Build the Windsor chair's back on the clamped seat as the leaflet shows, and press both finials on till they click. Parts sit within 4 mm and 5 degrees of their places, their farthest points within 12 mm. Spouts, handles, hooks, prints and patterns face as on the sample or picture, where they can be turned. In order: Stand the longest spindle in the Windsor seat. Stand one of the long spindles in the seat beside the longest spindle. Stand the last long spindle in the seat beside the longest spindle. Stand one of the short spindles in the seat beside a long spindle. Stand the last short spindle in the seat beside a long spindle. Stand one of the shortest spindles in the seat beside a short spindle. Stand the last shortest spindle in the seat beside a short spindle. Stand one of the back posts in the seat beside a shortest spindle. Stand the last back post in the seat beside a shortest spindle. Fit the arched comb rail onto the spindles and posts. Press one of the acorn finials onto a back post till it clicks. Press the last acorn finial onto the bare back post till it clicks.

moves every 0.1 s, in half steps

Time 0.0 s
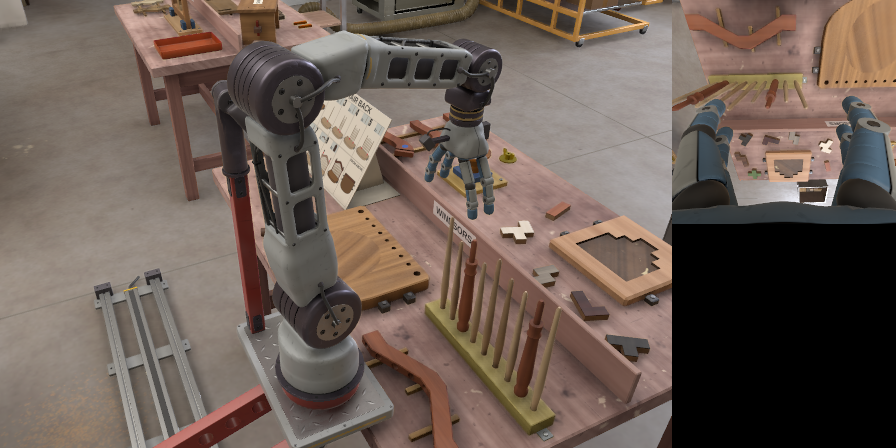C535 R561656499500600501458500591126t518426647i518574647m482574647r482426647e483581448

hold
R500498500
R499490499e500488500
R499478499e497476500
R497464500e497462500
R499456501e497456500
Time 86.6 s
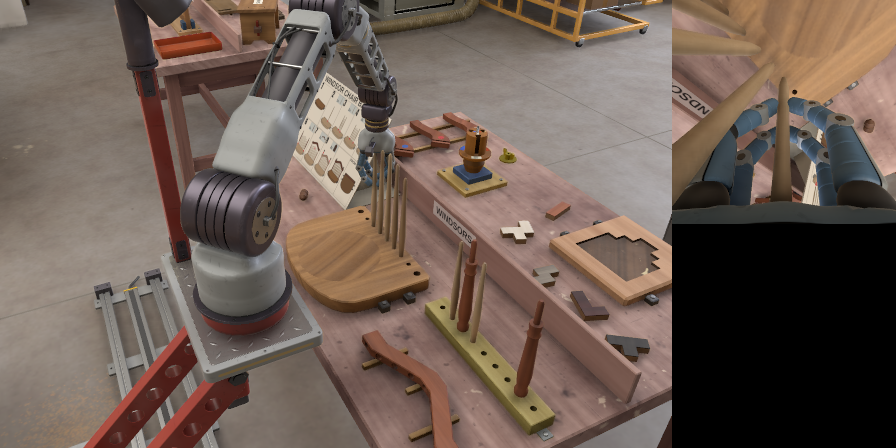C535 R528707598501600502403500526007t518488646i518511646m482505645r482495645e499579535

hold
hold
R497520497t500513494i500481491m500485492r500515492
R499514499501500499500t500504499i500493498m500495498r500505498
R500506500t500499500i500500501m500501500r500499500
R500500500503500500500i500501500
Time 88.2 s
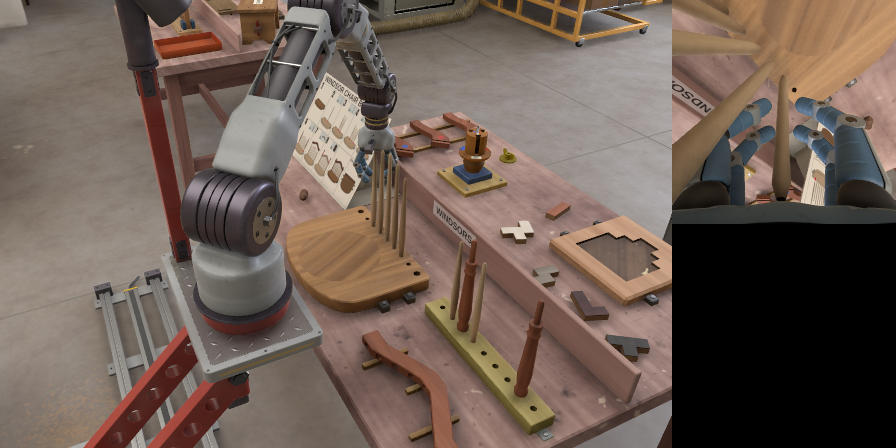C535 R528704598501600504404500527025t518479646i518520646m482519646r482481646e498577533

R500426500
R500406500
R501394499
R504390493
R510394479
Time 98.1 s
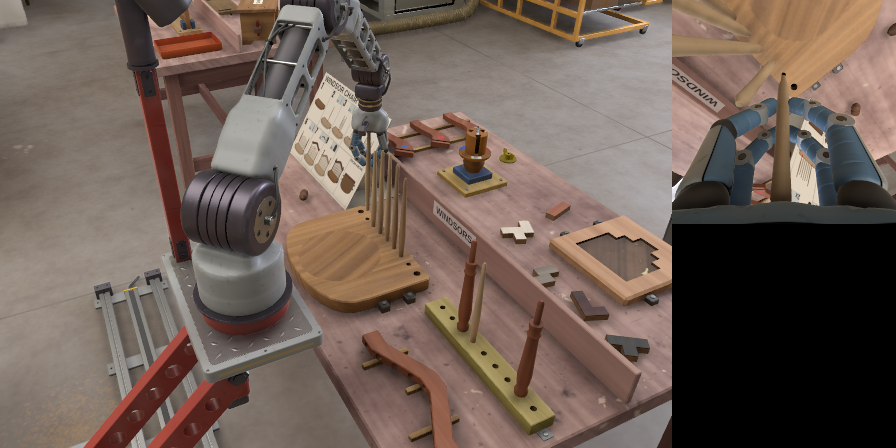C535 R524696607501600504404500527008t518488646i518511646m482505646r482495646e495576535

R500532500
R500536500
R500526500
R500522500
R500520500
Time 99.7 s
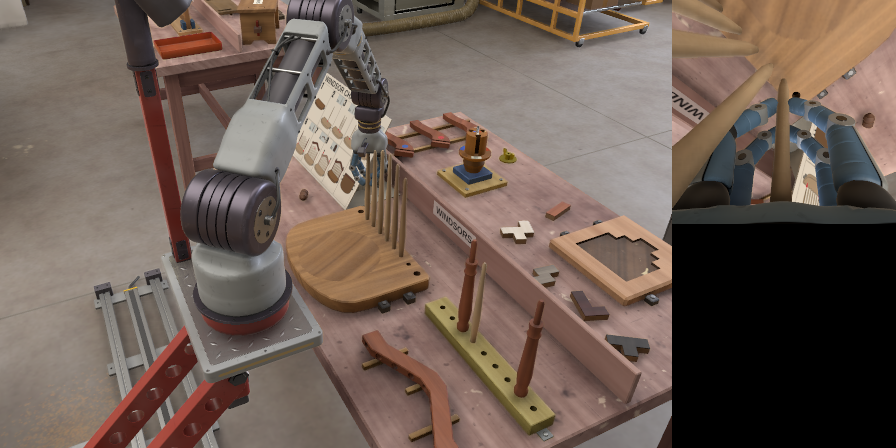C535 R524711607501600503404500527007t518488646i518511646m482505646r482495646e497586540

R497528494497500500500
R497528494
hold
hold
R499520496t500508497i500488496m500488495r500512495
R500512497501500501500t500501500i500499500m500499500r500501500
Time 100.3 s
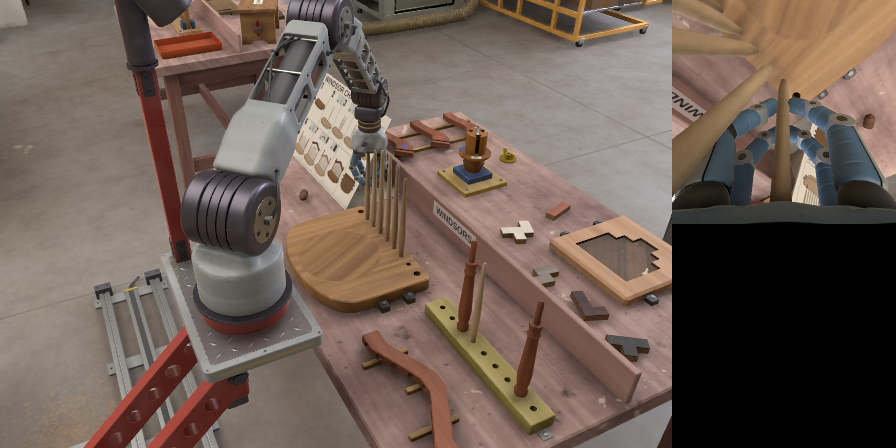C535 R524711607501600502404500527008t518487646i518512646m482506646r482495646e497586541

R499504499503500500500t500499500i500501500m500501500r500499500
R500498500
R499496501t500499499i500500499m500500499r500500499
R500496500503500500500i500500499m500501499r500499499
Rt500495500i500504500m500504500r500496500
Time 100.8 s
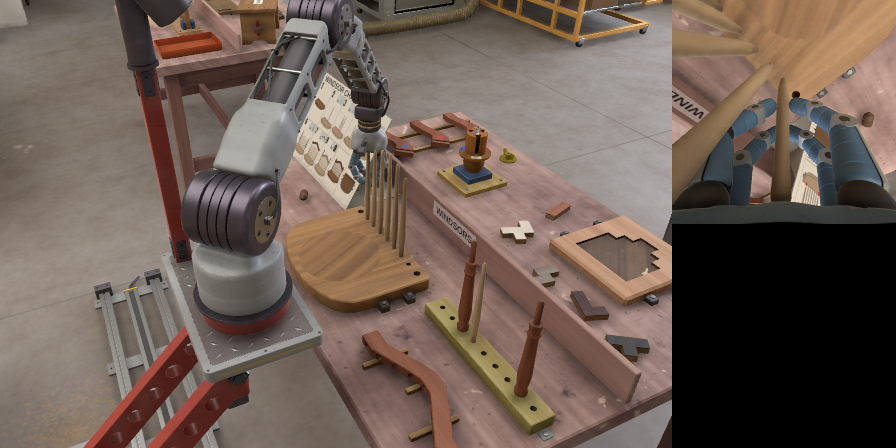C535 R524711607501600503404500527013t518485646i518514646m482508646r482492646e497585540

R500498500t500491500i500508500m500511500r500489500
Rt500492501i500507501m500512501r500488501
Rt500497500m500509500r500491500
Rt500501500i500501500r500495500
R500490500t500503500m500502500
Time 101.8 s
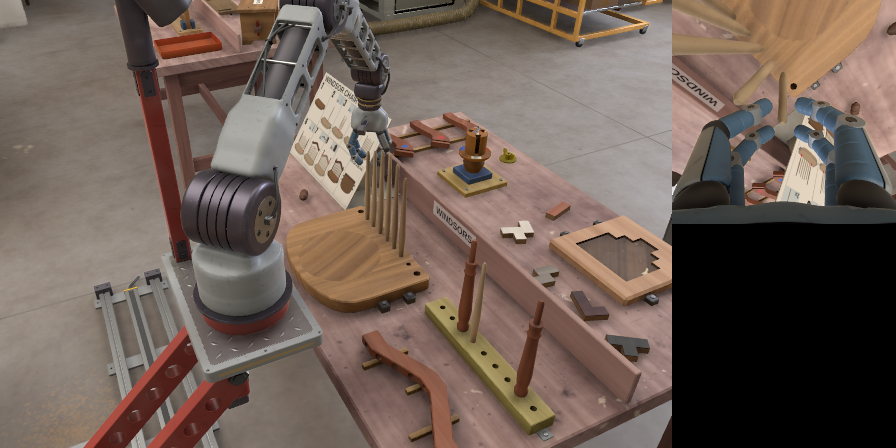C535 R524693607501600504404500527024t518480646i518520646m482520647r482480647e494576535

R503386497
R504386493499502499500
R513400473499510499500
R525430443500524500500
R538462416499534501500
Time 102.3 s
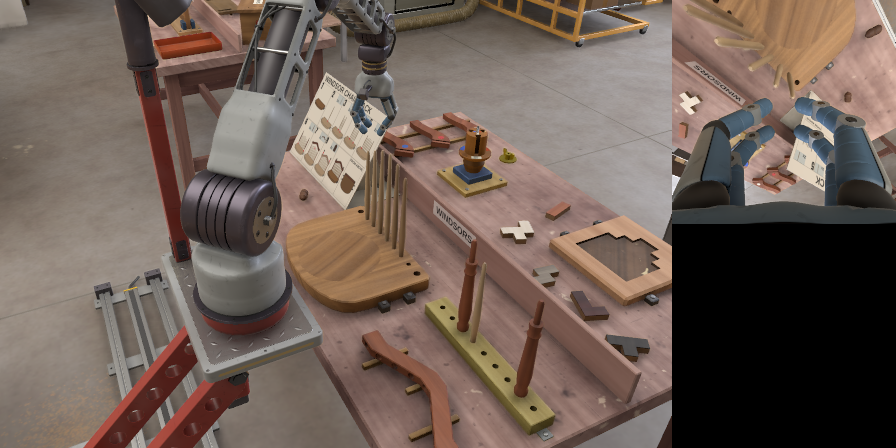C535 R526670601502600504406500534024t518480646i518520646m482520647r482480647e492562523

R542486404499538501500
R544498402500540500500
R545500401500540500500
R544500402500540500500
R544500402499540501500
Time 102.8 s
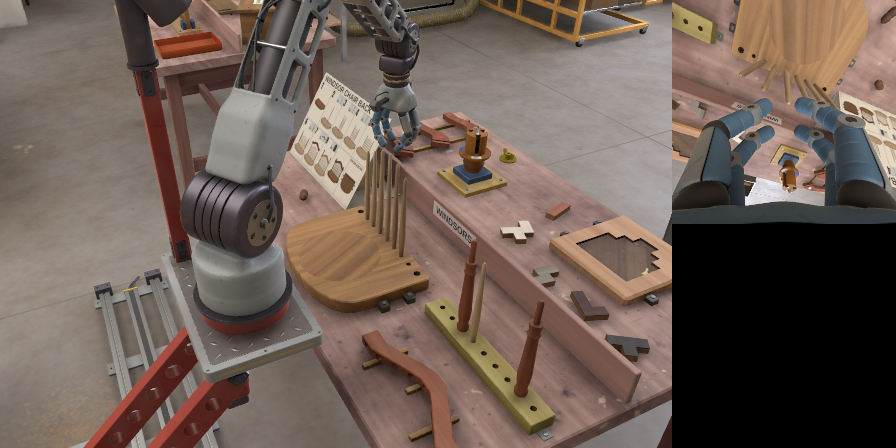C535 R538668577502600503423499564024t518480646i518520646m482520647r482480647e495552509

R542500401499540499500
R542500401499540499500
R542500401500540500500
R545502401499540501500
R545500401497540500500
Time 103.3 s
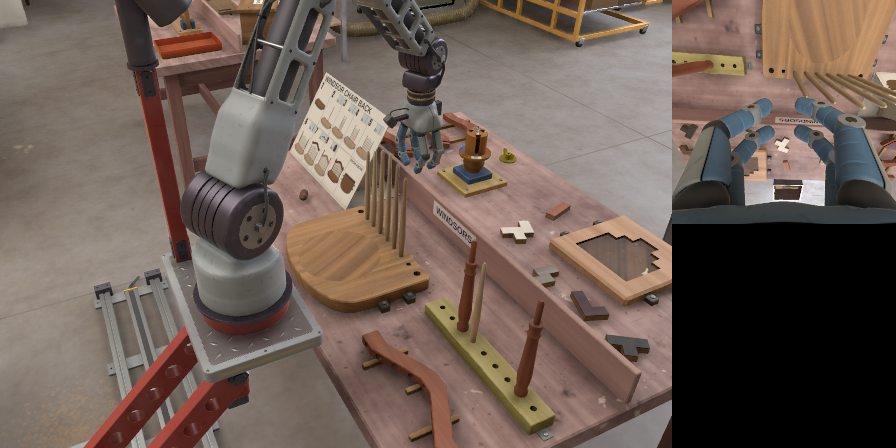C535 R550669549503600502453499588024t518480646i518520646m482520647r482480647e498546496

R544500402499540499500
R544500402500540500500
R544500402500540500500
R542500401499540499500
R542500401499540499500
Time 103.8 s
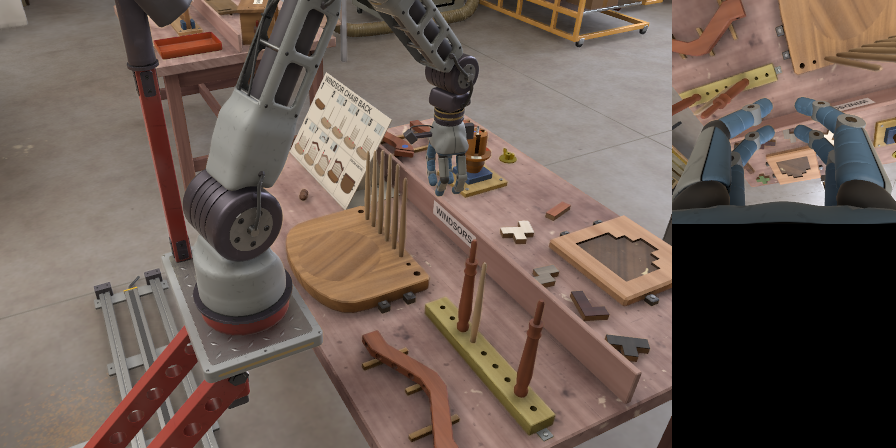C535 R560669527503600501483499599024t518480646i518520646m482520647r482480647e502543484

R544500402500538500500
R544500402499540501500
R544500402497540500500
R545500401499540499500
R544500402499538499500
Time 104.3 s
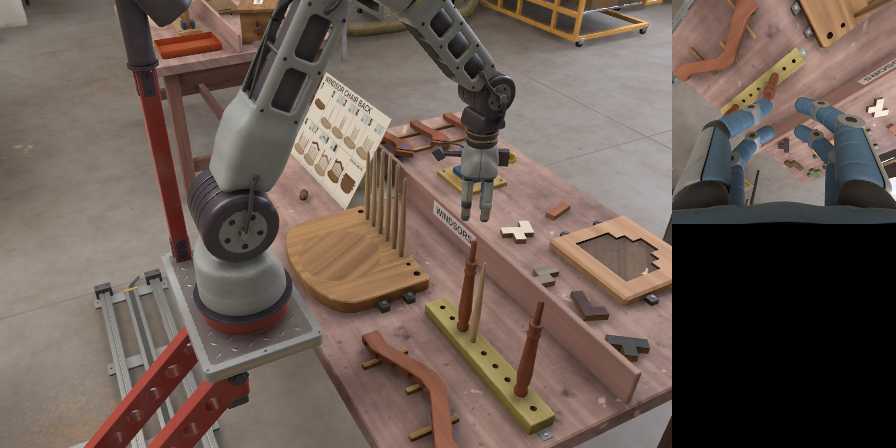C535 R573669499504600500521499598024t518480646i518520646m482520647r482480647e506542474

R542500404500538500500
R537510418500534500500
R527524439500526500500
R515536465497516500500
R507540484
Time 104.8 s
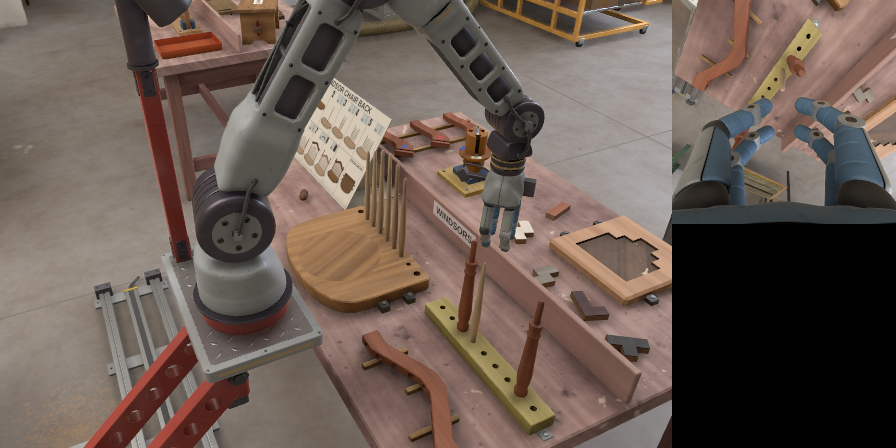C535 R580674483503600499543500590024t518480646i518520646m482520647r482480647e512544467

R501534496
R500518500
hold
hold
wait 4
R499522499501500499500
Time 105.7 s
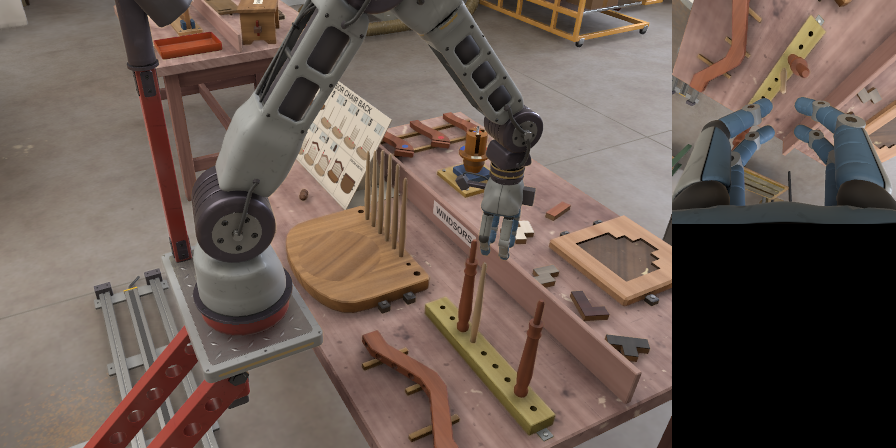C535 R580677483503600499543500590024t518480646i518520646m482520647r482480647e515546468

R497546500
R497572500
R499586501
R499594499
R499594499
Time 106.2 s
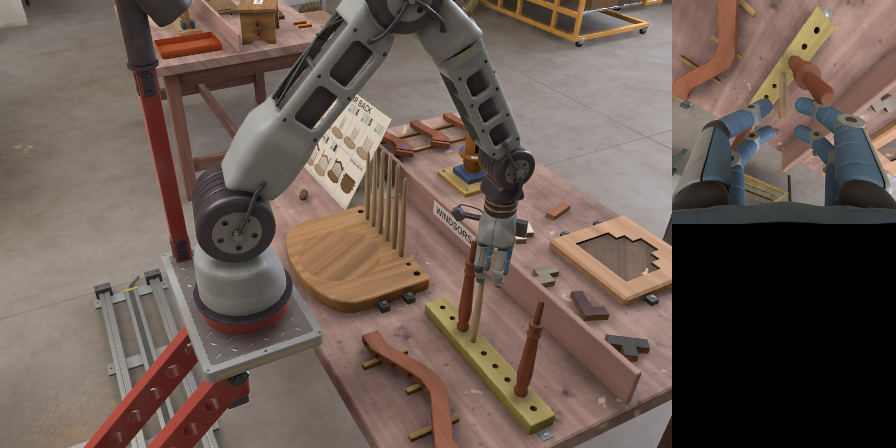C535 R580694483503600499543499590024t518480646i518520646m482520647r482480647e526554470

R499586499
R500578500t500501500m500498500r500502500
R500556500t500504500i500496500m500495500r500505500
R500536500
R500516500t500504500m500495500r500505500
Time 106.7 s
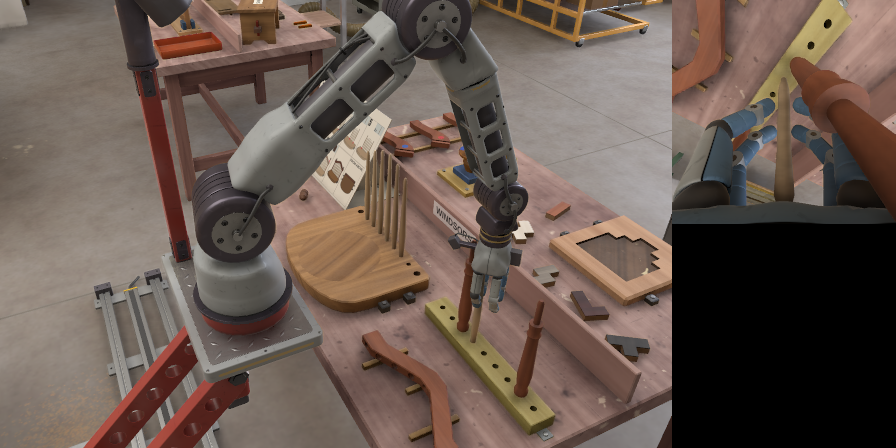C535 R580712483504600499543499590018t518484646i518517646m482516647r482484647e536564473

Rt500504500i500496500m500495500r500505500
Rt500504500i500496500m500495500r500505500
Rt500504500m500495500r500505500
Rt500499500i500496500m500495500r500505500
Rt500499500i500501500m500495500r500505500
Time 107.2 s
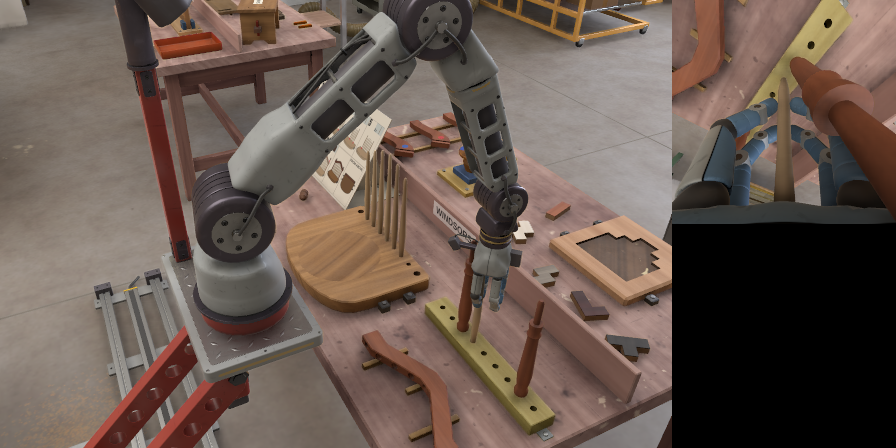C535 R580712483504600499543499590011t518487647i518514646m482510647r482490647e537565473

Rm500495500r500505500
Rt500503500i500496499m500497499r500503499
Rt500509496i500487495m500489494r500511494
Rt500515494i500478491m500481489r500519489
Rt500516492i500477489m500479488r500521488
Rt500515493
hold
R500490500
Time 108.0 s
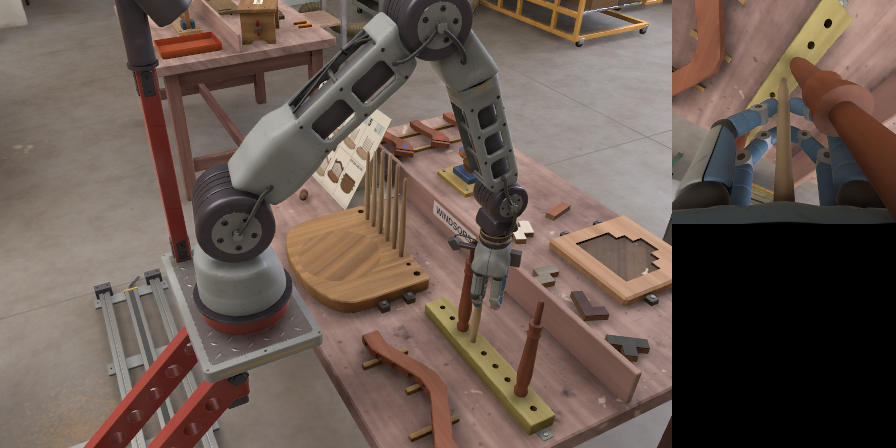C535 R580712483504600499543499590008t518488646i518512646m482505645r482495645e537565473

R500470500
R500440500
R500414500
R501396501
R501386501
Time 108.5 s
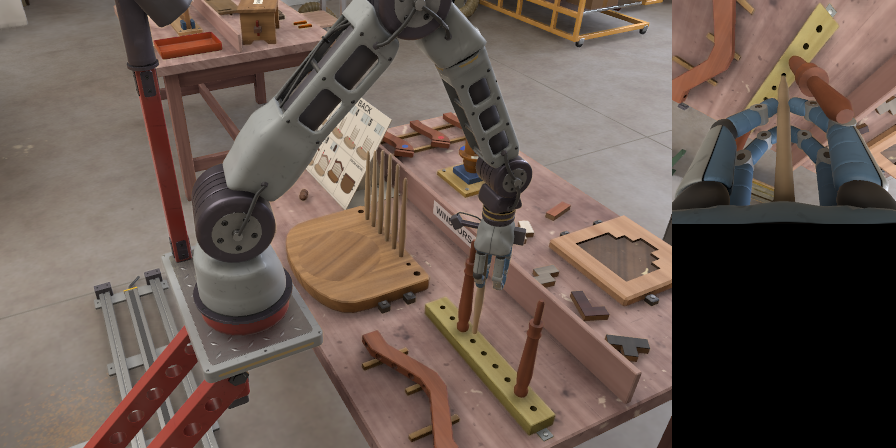C535 R580696483504600499543499590008t518488646i518512646m482505645r482495645e527555471

R496386501
R484390501
R459416510
R427456523
R418492548
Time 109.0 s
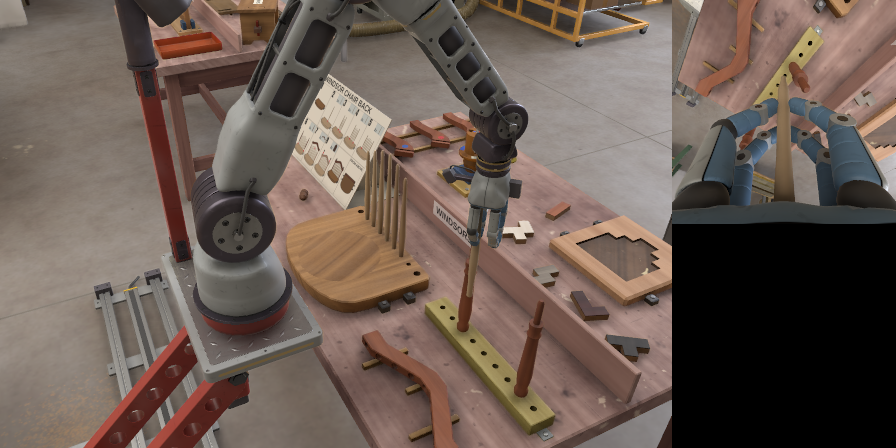C535 R572673485504600499543499590008t518488646i518512646m482505645r482495645e507542467

R438506579
R461510605
R472508613
R473508615
R475506613
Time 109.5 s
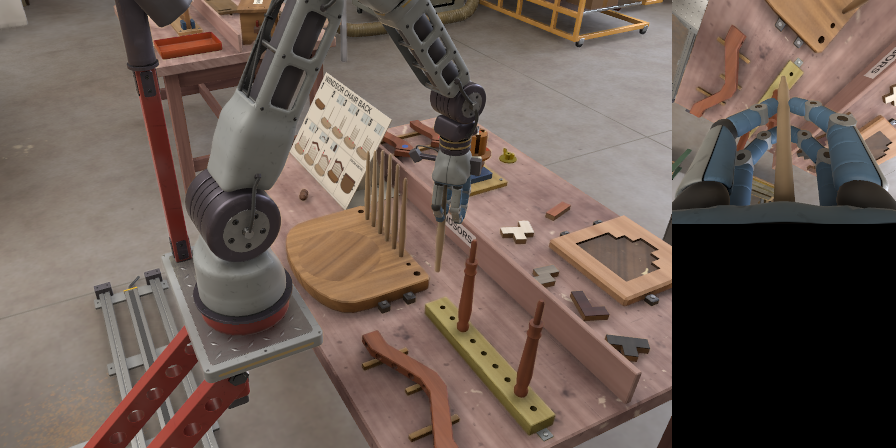C535 R560675510504600499543500590008t518488646i518512646m482505645r482495645e503542479

R475508613
R475508613
R476508615
R476508615
R479520598
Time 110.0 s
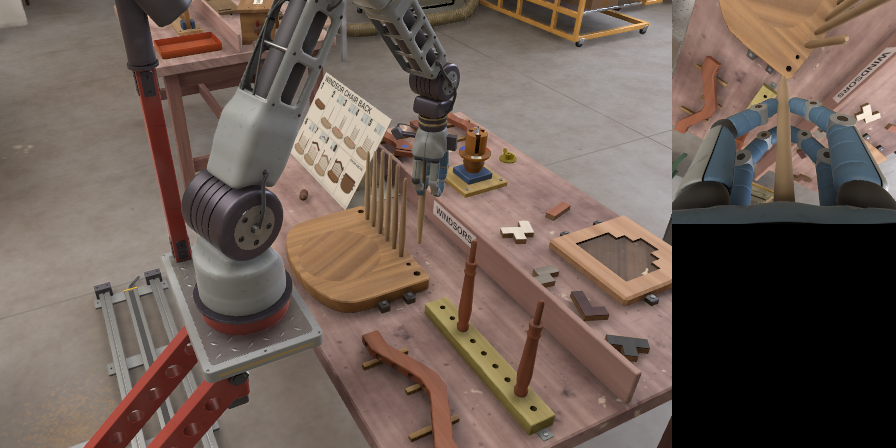C535 R553677538504600499543500590008t518488646i518512646m482505645r482495645e503547494

R483540571
R492560542
R496570518
R499568504
R499558499
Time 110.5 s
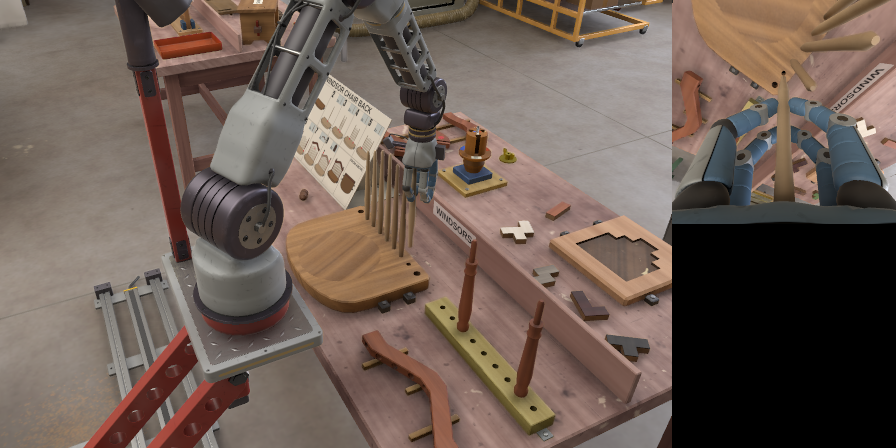C535 R551691549503600499543499590008t518488646i518512646m482505645r482495645e508556505

R500540500
R501518499
R501504499
hold
hold
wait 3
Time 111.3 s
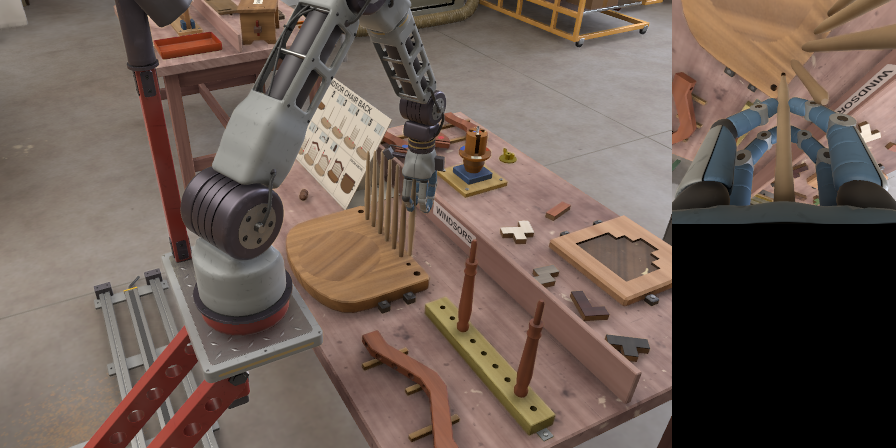C535 R551696549503600499543499590008t518488646i518512646m482505645r482495645e510559507

R499516501
R499532501
R499536501
R499528501
R499522501
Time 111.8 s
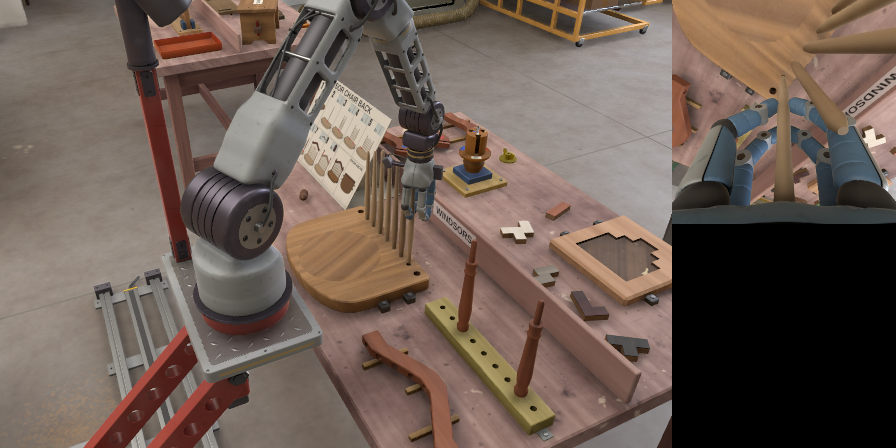C535 R551703549503600499543499590008t518488646i518512646m482505645r482495645e512562510

R500520500
R500512500
hold
hold
R500510497499500501500
R499520496
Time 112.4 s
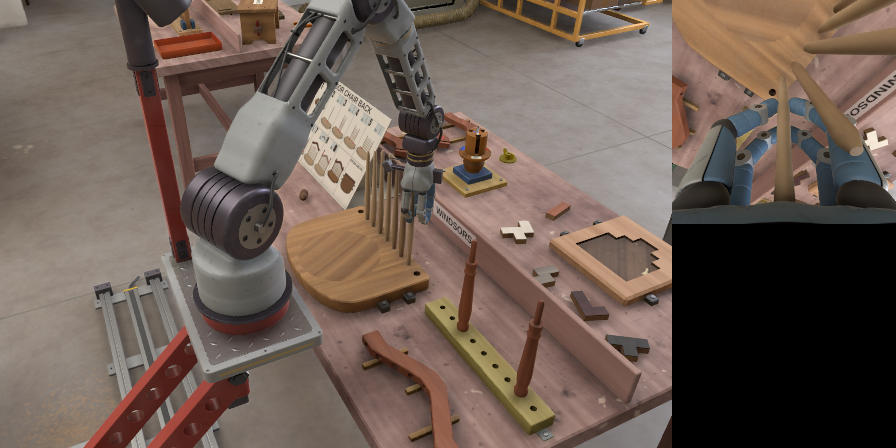C535 R551705549503600499543499590008t518488646i518512646m482505645r482495645e513564511

R499528496499500501500
R497532497
R497536497499500501500
R497536497
R499536496
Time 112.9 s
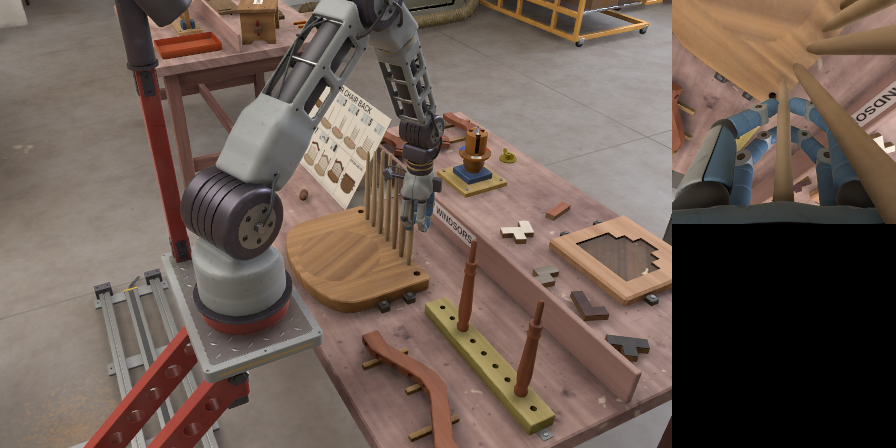C535 R551711549502600499543500590008t518488646i518512646m482505645r482495645e516568513

R496534496497500503500
R496528496
hold
hold
R497520494t500507497i500488496m500489495r500510495
R499512496499500499500t500501500i500499500m500499500r500501500
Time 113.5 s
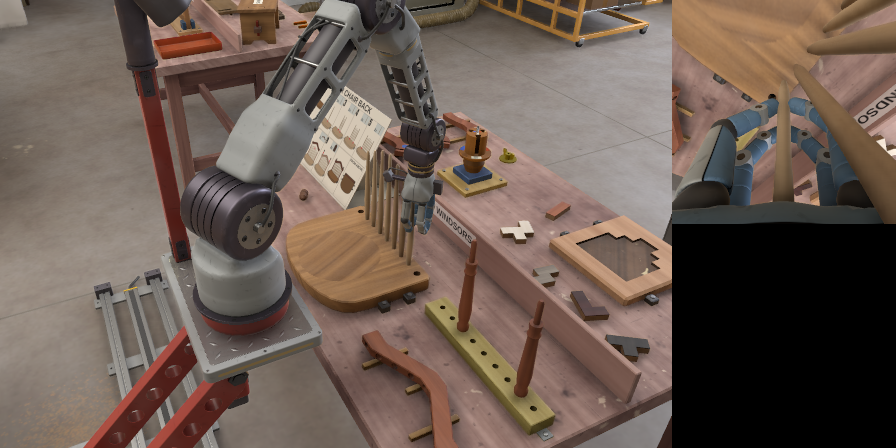C535 R551711549501600499543500590008t518488646i518512646m482505645r482495645e517568513

R499506499500500497500t500499500i500501500m500501500r500499500
R500498500
R500496500t500499499m500501499r500500499
R500496500i500501499r500499499
Rt500496500i500505500m500505500r500495500
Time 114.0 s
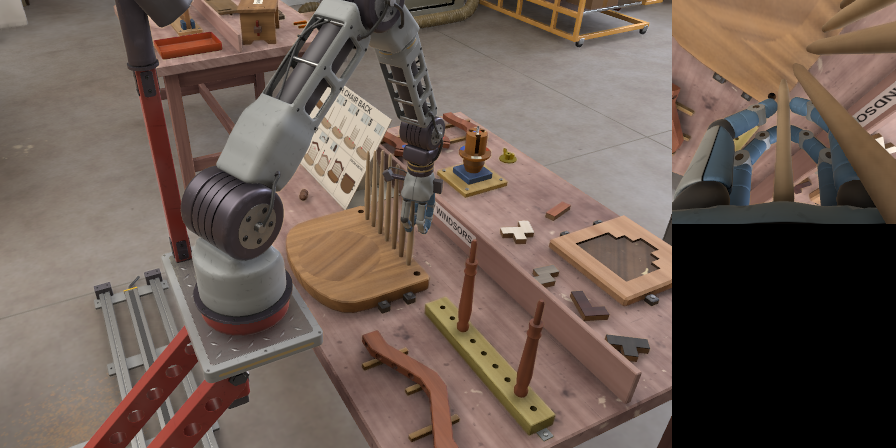C535 R551711549502600499543500590012t518486646i518514646m482508646r482493645e516568513

Rt500492501i500508500m500511501r500489501
Ri500507501m500511501r500489501
Rt501497501i500503501
Rm500504500
R500490500i500499500m500502500r500498500
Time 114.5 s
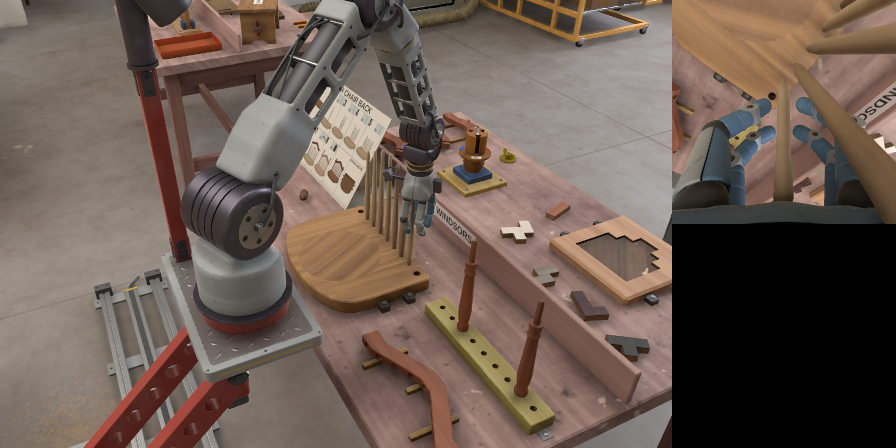C535 R551711549502600499543500590026t518479647i518521647m482518646r482482646e516568513

R500474500
R500448500501500499500
R500424500
R500404500
R501394501
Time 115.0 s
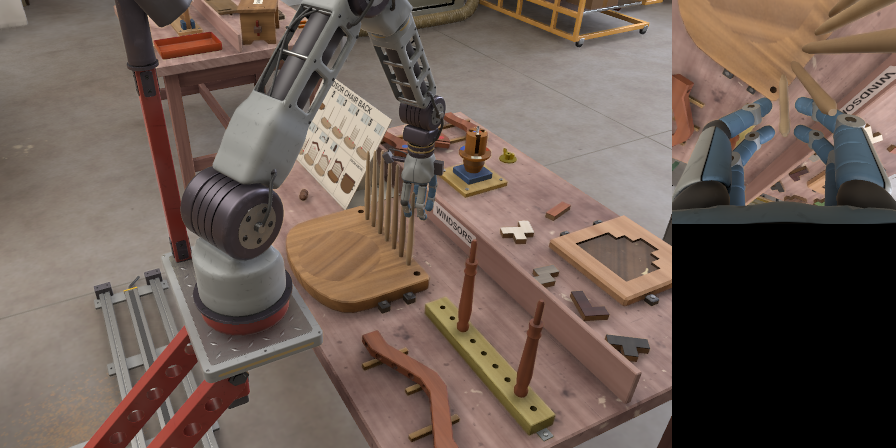C535 R551696549503600500543499590025t519480647i518520647m482520646r482480646e510558507

R504392493t500501500i500499500
R510394479t500506498i500493498m500494498r500506498
R520416455499504501500t500502500i500499500m500499500r500501500
R531450426499508501500t500503499i500496499m500496499r500504499
R539480404499510501500t500506498i500491497m500491497r500509497
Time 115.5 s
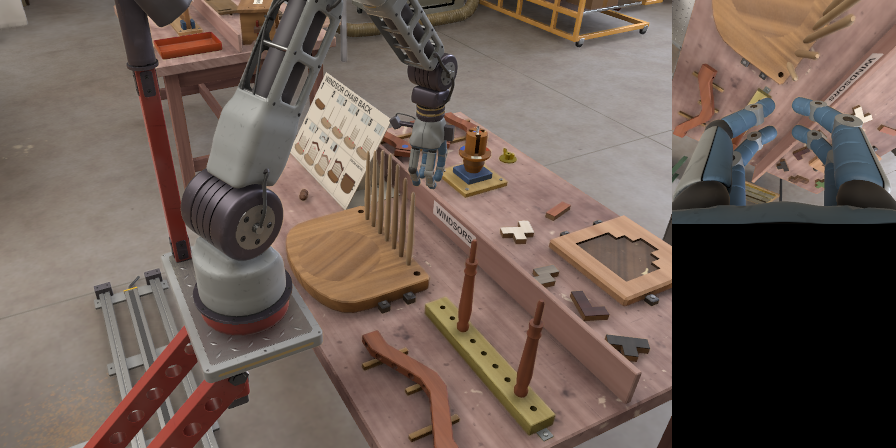C535 R554674540503600500545499589018t519483646i518517646m482517646r482483646e502547493

R544494394500510500500t500499500i500501501m500501501r500499501
R544498394500510500500
R544502394499510501500
R544502394499508501500
R542502392500508500500
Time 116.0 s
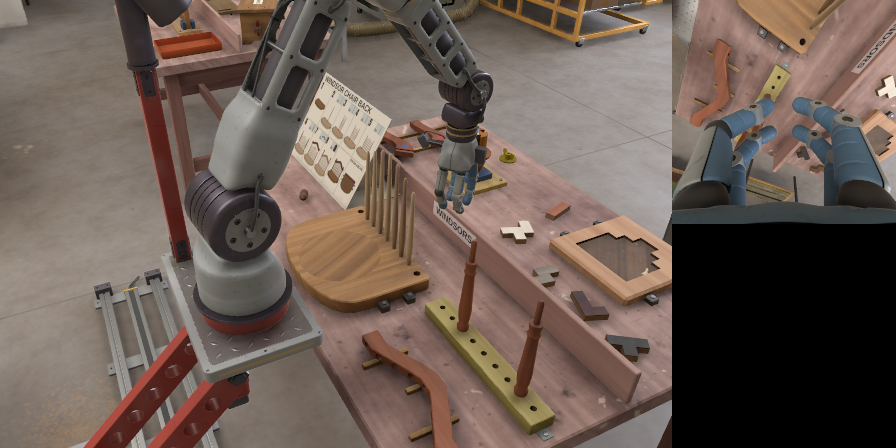C535 R566673514502600500553499585019t519482646i518518647m482517647r482483646e506544480

R544500394500510500500
R542500395500510500500
R542500395499510501500
R542500395499510501500
R545500395500510500500
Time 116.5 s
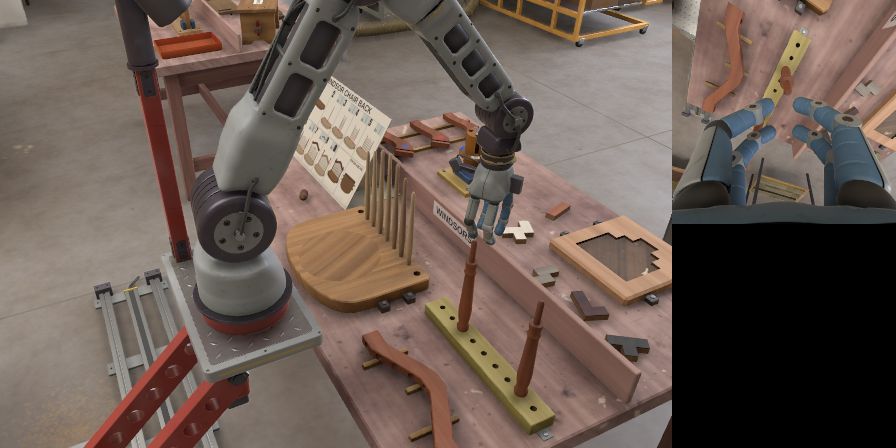C535 R575673489501600500559499581020t519482646i518518647m482518647r482482646e511544468

R544500394500510500500
R542500392500510500500
R544502394499508501500
R542502398499508501500
R539502404499508499500
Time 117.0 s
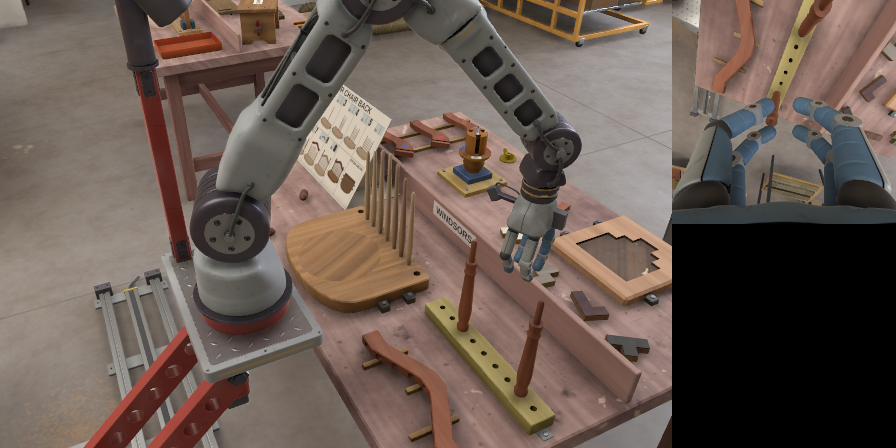C535 R588673460500600501566500575020t519482646i518518647m482518647r482482646e518547456

R531508424499508499500
R520522452
R510524479
R503514492
hold
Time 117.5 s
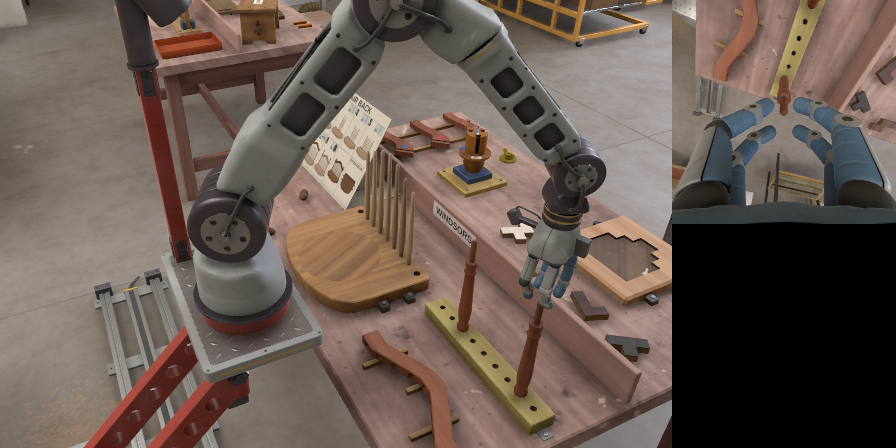C535 R593677449500600500568500573020t519482646i518518647m482518647r482482646e523550451

hold
hold
R499500501
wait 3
R500524500500502500500
R500550500
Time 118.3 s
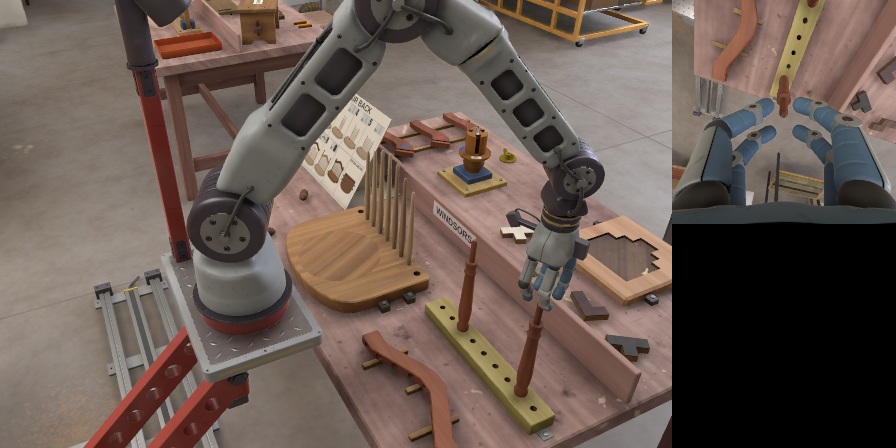C535 R592680449500600500569500572020t519482646i518518647m482518647r482482646e524551451

R500580500
R499592499
R499594499
R500584500t500501500i500498500m500498500r500501500
R500562500t500504500i500495500m500495500r500505500
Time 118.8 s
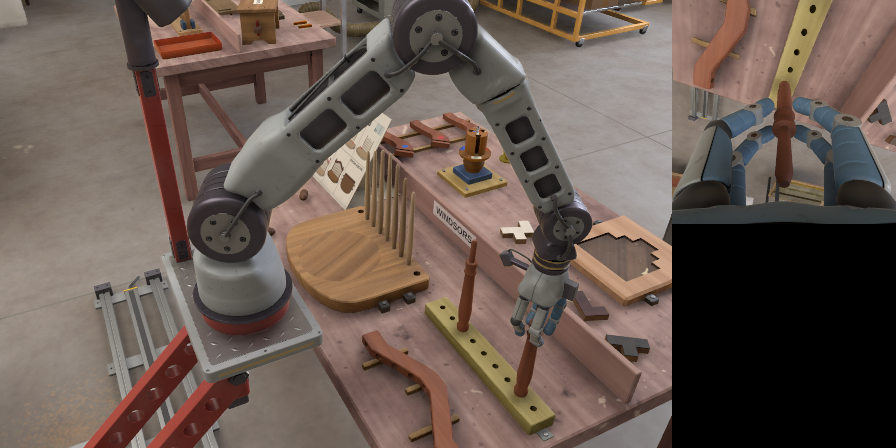C535 R592701449500600500569500572019t519483646i518517647m482517647r482483646e536561451

R500542500
R499518501t500504500i500495500m500495500r500505500
Rt500504501i500494500m500495500r500505500
Rt500504501i500495500m500495500r500505500
R500502500t500504500i500494500m500495500r500505500
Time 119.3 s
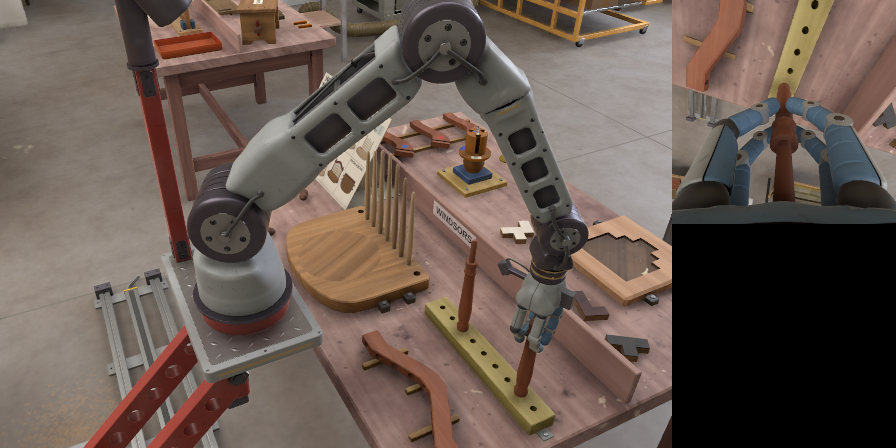C535 R592705449501600500569500572004t519489647i518510647m482510647r482490647e539564451

Rt500506500i500494500m500495500r500505500
Rt500506500m500499500r500501500
Rt500503499i500498499m500498499r500501499
Rt500511493i500481489m500480490r500519490
Rt500523485i500465475m500464476r500536477
